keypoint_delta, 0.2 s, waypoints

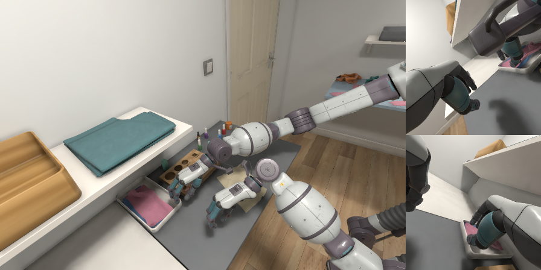R -145 650 501, -40 89 -23, -77 -46 -43, 28, tips 21 34 153, 30 82 155, 6 82 154. L -2 652 397, -35 91 -20, 80 41 45, 28, tips 21 -34 153, 30 -82 155, 6 -82 154. Base. Camera 755, -5 57 82, 100 9 0

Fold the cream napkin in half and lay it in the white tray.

R511499512510504505502502501t500499500i500501500m500501500 L507499506508503505500502501t500502500i500499500m500499500 B500500500
